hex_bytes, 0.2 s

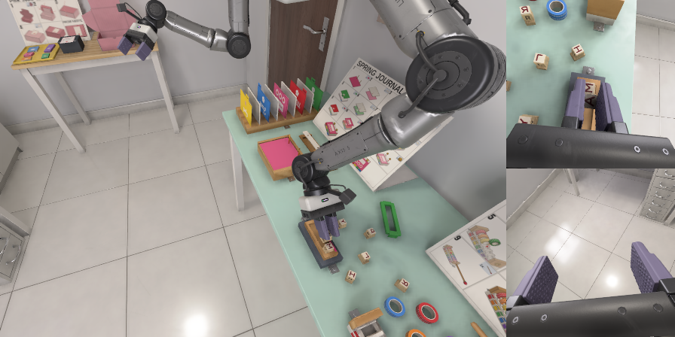R -451 350 925, -47 50 -73, -84 1 55, 94. L 186 561 302, 25 65 -71, -94 0 -33, 17. Base. Camera 1431, -1 73 68, 100 1 0

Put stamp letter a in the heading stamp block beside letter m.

8008008008008008000007F780780B82D804837FFF800800800
